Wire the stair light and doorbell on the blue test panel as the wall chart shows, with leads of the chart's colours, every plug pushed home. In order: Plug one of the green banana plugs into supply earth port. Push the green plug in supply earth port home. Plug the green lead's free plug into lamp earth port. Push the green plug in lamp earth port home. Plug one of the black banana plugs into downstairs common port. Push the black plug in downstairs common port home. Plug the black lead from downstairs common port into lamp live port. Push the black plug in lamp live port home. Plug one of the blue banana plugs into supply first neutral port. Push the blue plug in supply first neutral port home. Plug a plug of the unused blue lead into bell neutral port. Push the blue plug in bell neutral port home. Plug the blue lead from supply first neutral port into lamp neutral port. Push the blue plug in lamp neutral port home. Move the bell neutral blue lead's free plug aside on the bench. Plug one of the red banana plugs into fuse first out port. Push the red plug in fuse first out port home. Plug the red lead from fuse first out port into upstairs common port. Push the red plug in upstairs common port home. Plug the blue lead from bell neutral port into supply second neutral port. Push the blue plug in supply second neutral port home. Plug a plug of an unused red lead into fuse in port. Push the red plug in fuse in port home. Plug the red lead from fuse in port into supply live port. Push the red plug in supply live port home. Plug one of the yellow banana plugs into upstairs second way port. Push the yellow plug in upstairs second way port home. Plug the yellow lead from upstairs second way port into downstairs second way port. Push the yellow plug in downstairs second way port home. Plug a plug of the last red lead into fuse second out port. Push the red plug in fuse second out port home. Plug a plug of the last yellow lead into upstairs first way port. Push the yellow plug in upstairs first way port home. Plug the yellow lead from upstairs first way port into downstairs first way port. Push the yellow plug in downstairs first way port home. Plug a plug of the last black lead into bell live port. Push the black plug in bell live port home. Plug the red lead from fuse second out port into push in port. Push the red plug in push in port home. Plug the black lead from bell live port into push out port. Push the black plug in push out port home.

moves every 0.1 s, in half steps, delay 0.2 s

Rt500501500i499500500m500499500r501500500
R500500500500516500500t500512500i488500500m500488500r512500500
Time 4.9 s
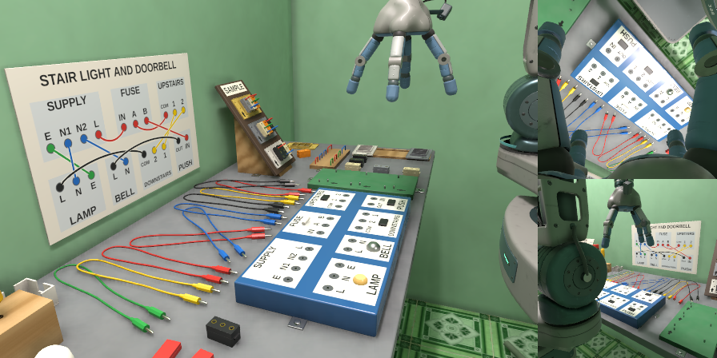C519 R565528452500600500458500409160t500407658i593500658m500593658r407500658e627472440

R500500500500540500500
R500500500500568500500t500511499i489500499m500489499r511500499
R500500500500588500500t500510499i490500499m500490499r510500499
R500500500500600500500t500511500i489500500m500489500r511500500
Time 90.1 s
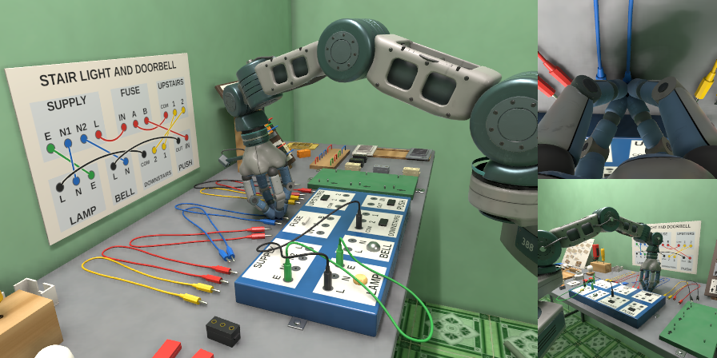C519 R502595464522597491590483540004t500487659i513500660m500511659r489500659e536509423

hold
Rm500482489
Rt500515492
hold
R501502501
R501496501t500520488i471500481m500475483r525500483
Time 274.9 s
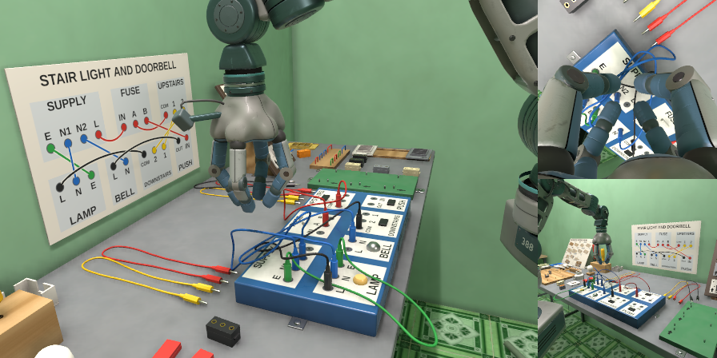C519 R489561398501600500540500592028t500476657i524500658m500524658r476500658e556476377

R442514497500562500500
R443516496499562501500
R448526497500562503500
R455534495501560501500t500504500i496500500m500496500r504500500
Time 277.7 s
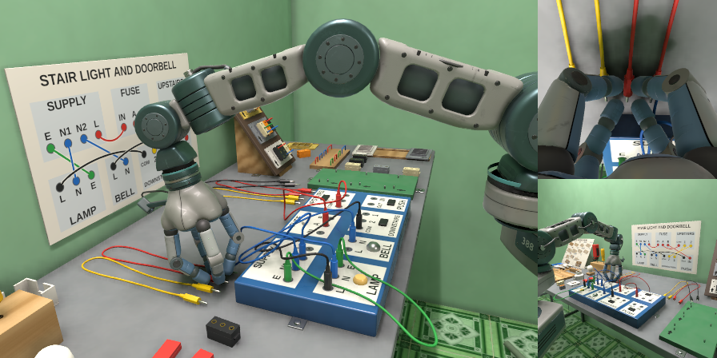C519 R474595401523597491590483540020t500480657i519500657m500520658r481500657e526510392

hold
Rt500504500m500495500
Rt500504500i495500500m500495500r505500500
Rt500504500i495500500m500495500r505500500
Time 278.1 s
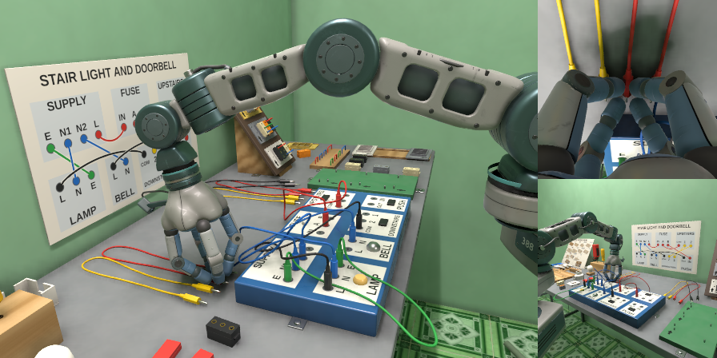C519 R474595401522597491590483540012t500484657i515500657m500515658r485500657e526510392

Rt500504500i495500500m500495500r505500500
Rt500505500i494500500m500494500r505500500
Rt500500499i499500499m500493499r506500500
Rt500500499m500492499r507500499
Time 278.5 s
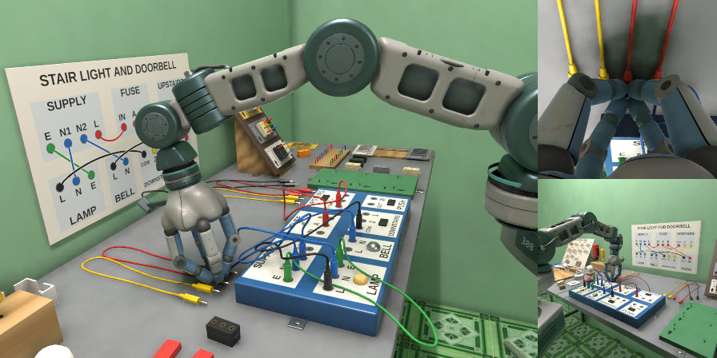C519 R474595401522597491590483540006t500487658i512500659m500512659r489500658e526510392

Rm500491498r508500498
Ri497500499
Rt500505498i490500496m500488493r511500494
Rt500505500i494500500m500495497r505500498
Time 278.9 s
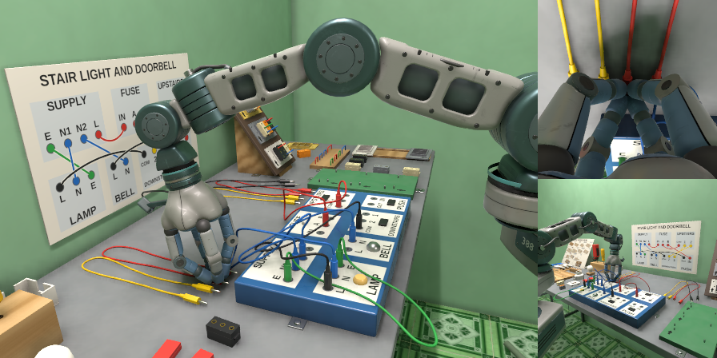C519 R474595401522597491590483540005t500486657i513500658m500510661r490500660e526510392

Rt500501500i497500499m500492496r507500497
Rt500505497i490500494m500485492r514500493
Rt500509494i483500490m500477488r521500488
Rt500512493i480500487m500474485r524500485
hold
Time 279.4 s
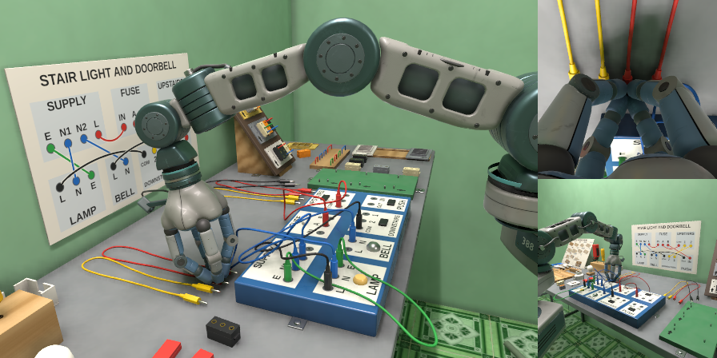C519 R474595401522597491590483540004t500486658i512500659m500510660r490500660e526510392

hold
R497490500t500517490i472500482m500468478r531500479
R494476497t500519488i470500479m500465475r533500476
R493456493502502504500i469500479
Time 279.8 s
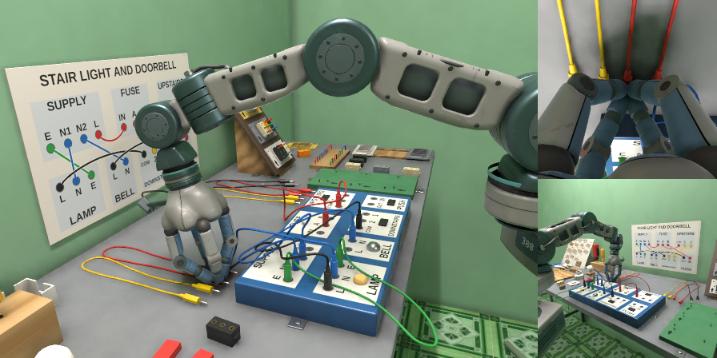C519 R474595401523597491590483540003t500487657i512500658m500509660r491500659e526510392

R488438489504502510500r533500476
R487422485507504515500i469500478
R486412486509506520500
R486406492509506522500
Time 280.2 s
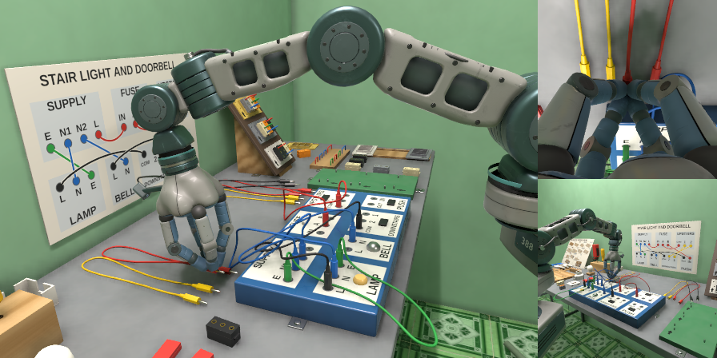C519 R472585400518598493591486538003t500487657i512500658m500509660r492500659e530502389

R489404500510506524500
R493408513512508522500
R499414527512508522500
R507424545512506522500
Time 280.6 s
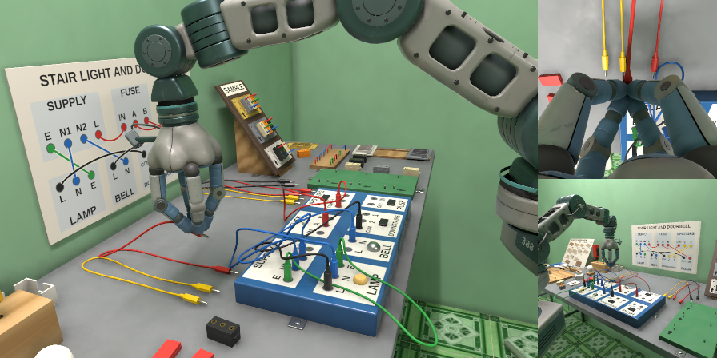C519 R468563400499600500595501532003t500487657i512500658m500509660r492500659e539489383

R517436560513506521500
R527454570512506520500e555468495
R537472577513506521500
R544486578513508521500
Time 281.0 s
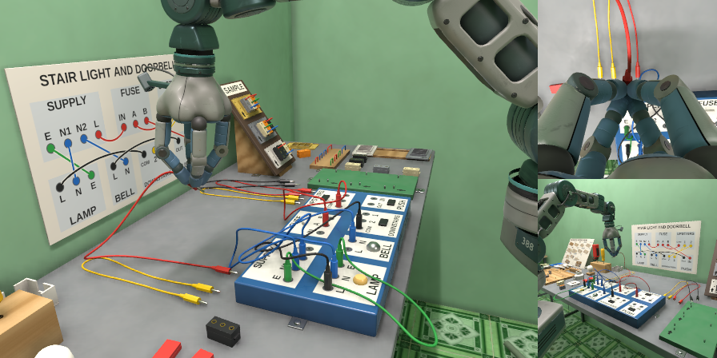C519 R471549412483598509595514528003t500487657i512500658m500509660r492500659e550481381

R551496574513508521500
R561508567513506521500
R573514554513506521500
R583522532513508521500
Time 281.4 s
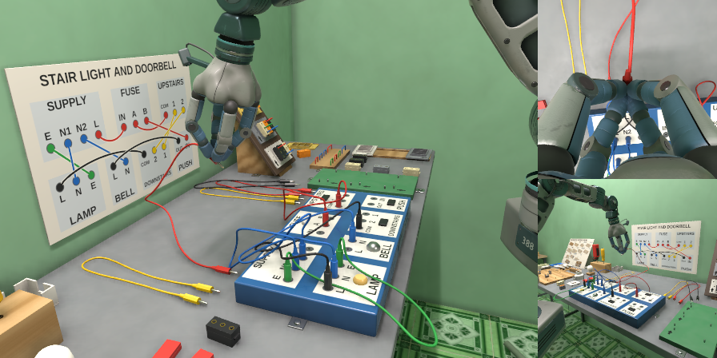C519 R480548426470594518594525525003t500487657i512500658m500509660r492500659e564474380

R588532515515508519500
R588540501515508519500
R586546491515506519500
R579556484515506519500
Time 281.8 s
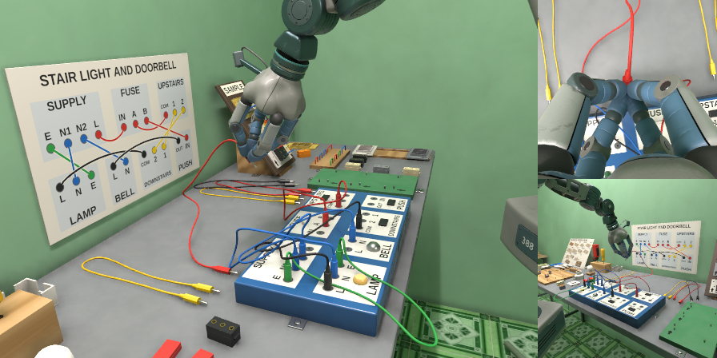C519 R499554432456585530589538524003t500487657i512500658m500509660r492500659e580469373

R569566480515508519500
R555574475516508518500
R545576468516508518500
R533566468513506515500e489522506
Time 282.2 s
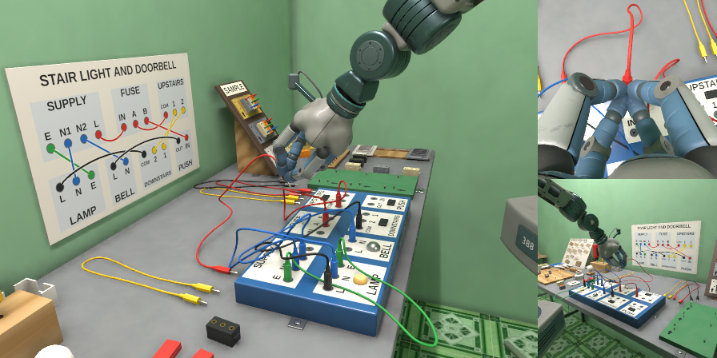C519 R513565429447575540585547524003t500487657i512500658m500509660r492500659e588468369

R528552474509504511500e492526506
R518536481506502506500e492522503
R510524487
R503512494
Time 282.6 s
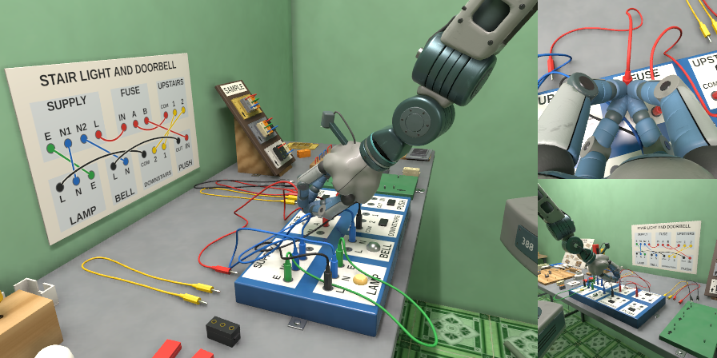C519 R519578423442566547581553525003t500487657i512500658m500509660r492500659e586473370

R501504499
hold
hold
R512508508t500518489i471500480m500466476r532500478
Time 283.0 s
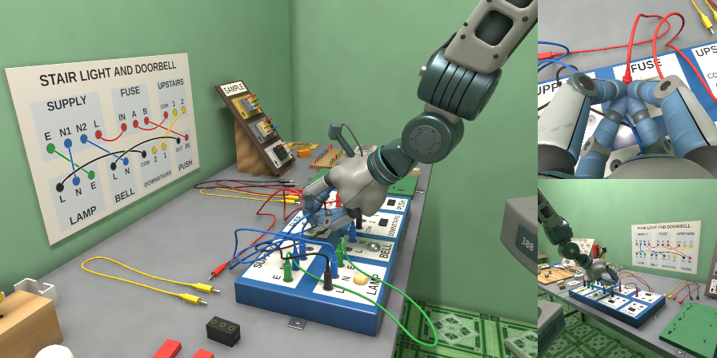C519 R520580422442566548581553525003t500487657i512500658m500509660r492500659e585473370

R522516515t500516491i473500482m500469479r529500480e510512515
R519516512t500515492i475500484m500471481r527500482
R509508503t500514492i476500485m500472482r526500483
R503506500i477500486m500473483r525500484
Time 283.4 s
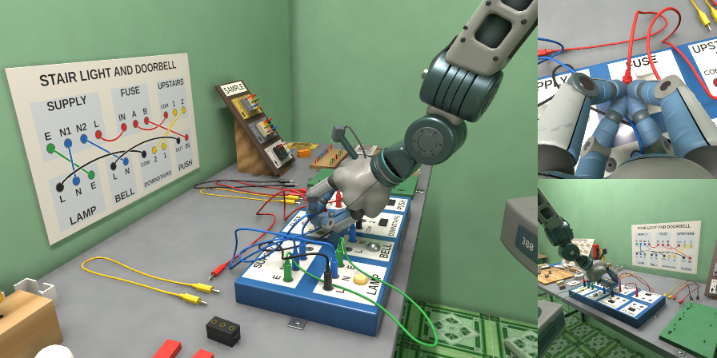C519 R523582424442566548581553525003t500487657i512500658m500509660r492500659e586475372

R500506500t500513493i478500487
R501504499m500474484r524500485
R501504499t500512493i479500487
R503502497
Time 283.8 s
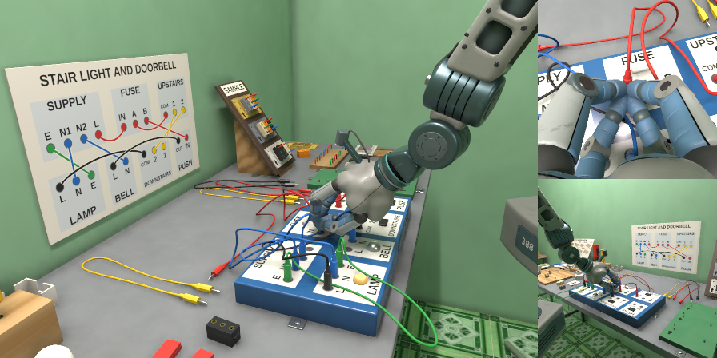C519 R524584424442566548581553525003t500487657i512500658m500509660r491500659e585476373

R506502494m500475484r523500485
R508500491r523500486
R508498491t500512494i479500488m500475485
R508500491
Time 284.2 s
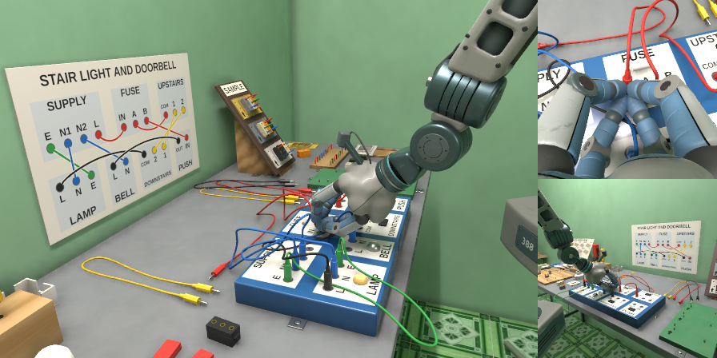C519 R524584423442566548581553525003t500487657i512500658m500509660r491500659e586475373

R507500493
hold
hold
hold
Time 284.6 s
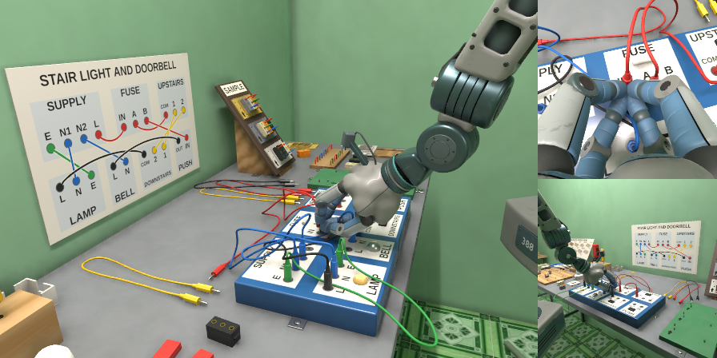C519 R526584422442565548581553525003t500487657i513500659m500509660r491500659e587475372

R501502499t500520488i467500477m500463473r535500474
R503506497t500530478i454500458m500450453r548500455
R501508499t500533474i450500451m500447445r551500447
R501508499
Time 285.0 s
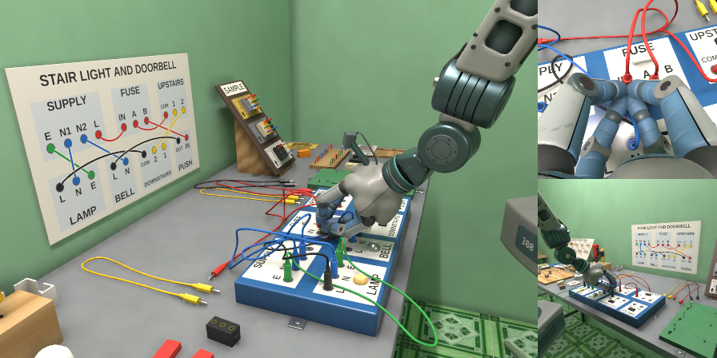C519 R526584422442565548581553525002t500487657i513500659m500509660r492500659e587475372

R501508499i450500450
R503510500t500531476i450500450m500448446r550500448
Rt500520485i463500467m500458462r540500464
Rt500504497i486500489m500484486r514500487
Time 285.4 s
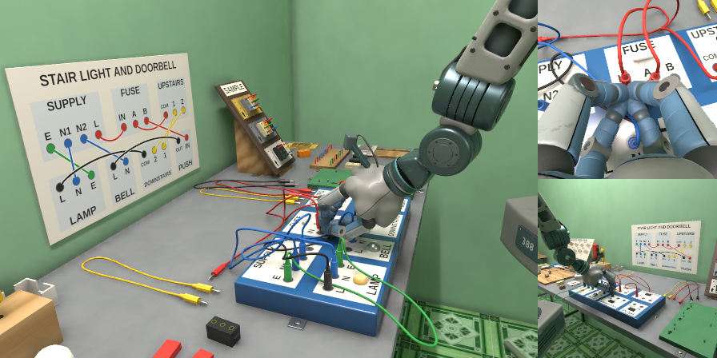C519 R526585421442566548581553525000t500492653i509500657m500508660r492500659e586476373

Rt500492504i506500500m500506497r493500498
Rt500491504i508500501m500509498r490500499
Rm500509499r490500500
Rm500508499r492500500
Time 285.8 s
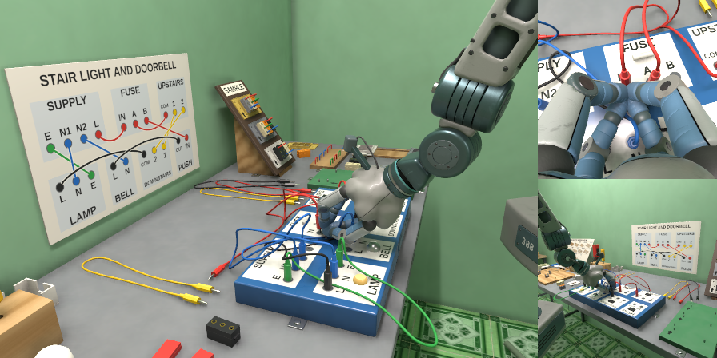C519 R526585421442566548581553525004t500488655i512500657m500512658r489500657e586476373

Ri502500500m500506500r493500501
R500502500499500499500t500497500i504500500m500508500r491500501
R499500501491496489500t500497500m500507501r491500502
R496498504483492481500t500496500i505500500m500508501r489500502
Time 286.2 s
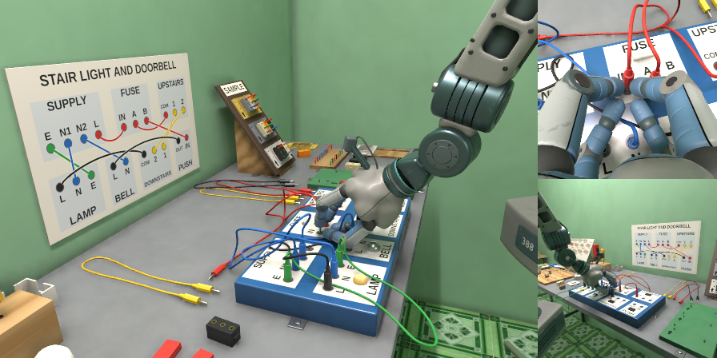C519 R526585422442566548581553525019t500482657i518500658m500520656r482500656e586476373

R494496506480490475500t500497500
R493496507480490472500m500507502r491500502
R492494506480490472500
R490494507481490474500t500499500r494500502
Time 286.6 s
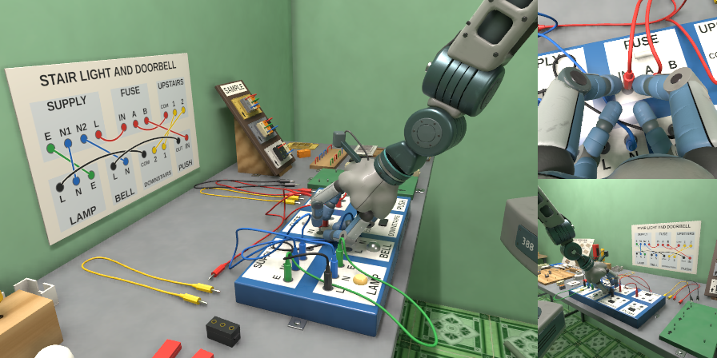C519 R526585422450578537587544524027t500478657i522500658m500524656r476500656e587473373

R490494510481488474500m500502501
R489492512482488472500m500500501r499500501
R487492510482490472500m500498500r503500500
R487494510484490471500i503500500m500497500r506500499
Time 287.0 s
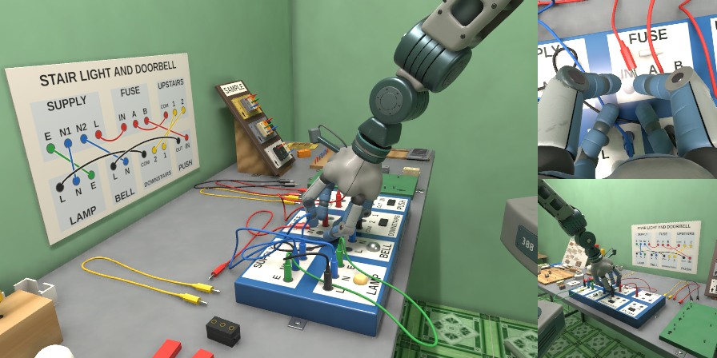C519 R524584423465591522592529526032t500477657i521500657m500528658r470500658e583473376

R489494512484490471500i503500501m500497500r506500499
R490496510484490471500t500503500i499500501m500494500r506500500
R492498509485490469500t500501500i500500501m500498499r502500499
R493500504487490471500t500510496i486500494m500485493r514500494
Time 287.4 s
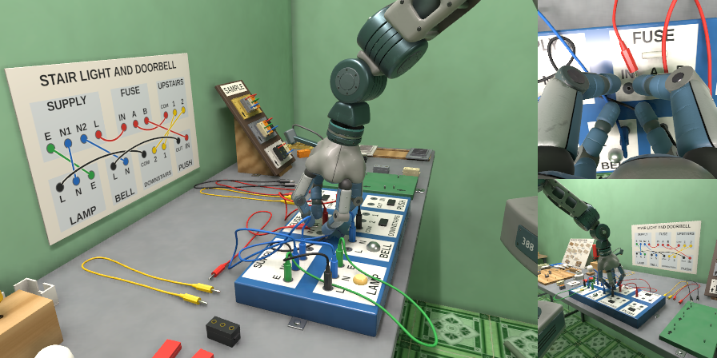C519 R522583425486599507595511531028t500477657i522500657m500524658r476500658e574475381

R496500502490494482500t500501500i498500499m500497499r502500499
Rt500509496i485500493m500484493r515500493
Rt500514492i478500487m500477487r522500487
Rt500501502i501500503m500501503r499500503
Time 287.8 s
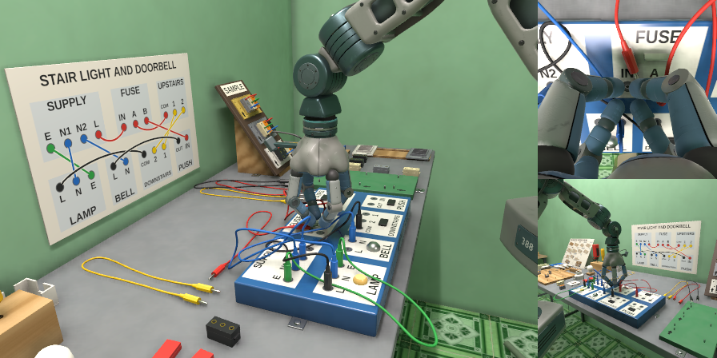C519 R522583425500600500594500535014t500483656i514500655m500516655r484500655e567478386

Rt500497504i505500505m500504505r494500506
Rt500497504i504500505r495500505
Rt500503501i499500502m500499502r501500502
Rt500505500i496500500m500496500r504500500
